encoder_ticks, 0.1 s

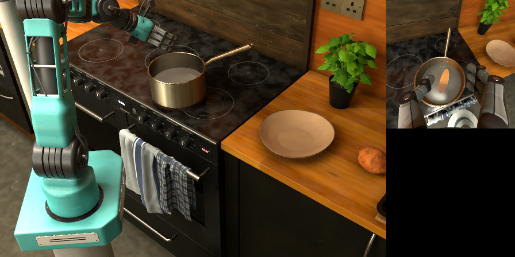R joints -80 14 114 43 15 115, 300 420 253, 72 27 -64, 44 -89 11, 58, tips 0 -37 122, 19 35 123, 0 36 124, -19 36 123. Camera 370 -972 1049, 0 77 -64, 100 -5 -6
1137,2205,3350,2540,2216,3356,58,0,-37,122,19,35,123,0,36,124,-19,36,123

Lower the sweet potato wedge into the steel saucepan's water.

done
